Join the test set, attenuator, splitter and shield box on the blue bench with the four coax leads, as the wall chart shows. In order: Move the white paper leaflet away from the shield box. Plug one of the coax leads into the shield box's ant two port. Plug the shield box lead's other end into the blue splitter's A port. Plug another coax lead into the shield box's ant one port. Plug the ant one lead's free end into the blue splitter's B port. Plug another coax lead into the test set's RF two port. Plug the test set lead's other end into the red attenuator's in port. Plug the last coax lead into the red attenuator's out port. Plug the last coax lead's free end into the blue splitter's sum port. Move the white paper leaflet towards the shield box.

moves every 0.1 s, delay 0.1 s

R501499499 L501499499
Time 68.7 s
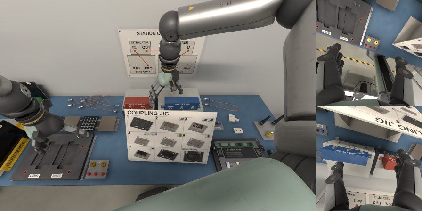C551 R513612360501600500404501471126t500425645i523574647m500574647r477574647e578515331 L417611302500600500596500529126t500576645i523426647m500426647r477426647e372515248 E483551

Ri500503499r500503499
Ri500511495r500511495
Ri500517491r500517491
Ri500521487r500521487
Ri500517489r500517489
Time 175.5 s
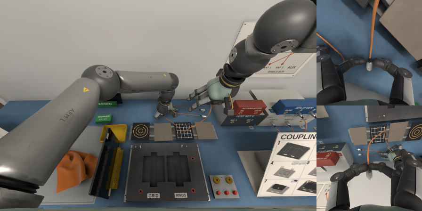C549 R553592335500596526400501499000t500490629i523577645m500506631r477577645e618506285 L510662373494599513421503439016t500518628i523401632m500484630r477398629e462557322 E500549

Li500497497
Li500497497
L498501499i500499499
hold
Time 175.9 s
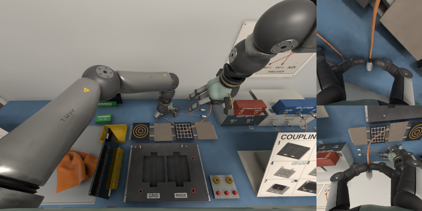C549 R553592335500596526400500499000t500490629i523577645m500506631r477577645e618506285 L510662372494599512421503439017t500518628i523397629m500484630r477397629e463557321 E500549

L499501499t500501501
hold
Lt500501502
Lm500499501
Lt500499501m500501500
L498501498t500496501m500505500
hold
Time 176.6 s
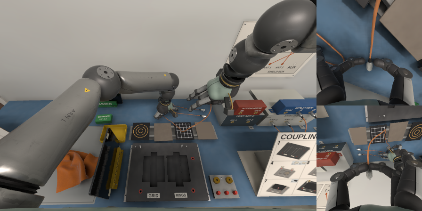C549 R553592335500596526400501499000t500490629i523577645m500506631r477577645e618506285 L510662373494599512421503439017t500518628i523397629m500483630r477397629e463557322 E500549

Lt500496501
Lm500505501
Lt500497500
Lt500498499i500501501m500505497r500501501
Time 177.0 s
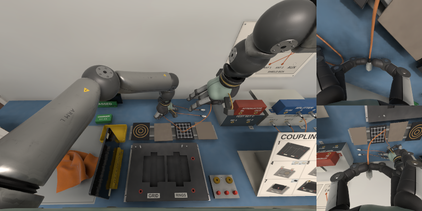C549 R553592335500596526400501499000t500490629i523577645m500506631r477577645e618506285 L510662372494599512421503439008t500515629i523397629m500488631r477397629e463557322 E500549

Lt500490493i500504503m500517488r500504504
Lt500483488i500506505m500527478r500506505
Lt500482487i500506505m500527477r500506505
Lt500483490i500506505m500524482r500506505
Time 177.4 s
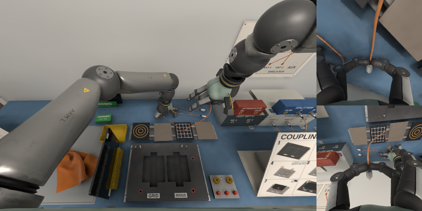C549 R553592335500596526400500499000t500490629i523577645m500506631r477577645e618506285 L510663372494599512421503439000t500512626i523399630m500494627r477400631e463557321 E500549

Lt500482488i500506505m500526479r500506505
Lt500482488i500506505m500527479r500506505
Lt500481487i500506505m500528477r500506505
Li500506505r500507505
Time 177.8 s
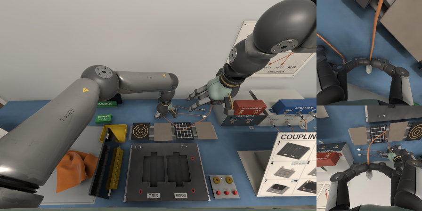C549 R553592335500596526400501499000t500490629i523577645m500506631r477577645e618506285 L510662372495599513421504439000t500511627i523400632m500494628r477403634e462557322 E500549

L497498498i500506505m500529476r500508506
L497482498
L497464498t500480486i500506505m500529475
L499449498500501501500t500482487i500507505m500528476e497467500
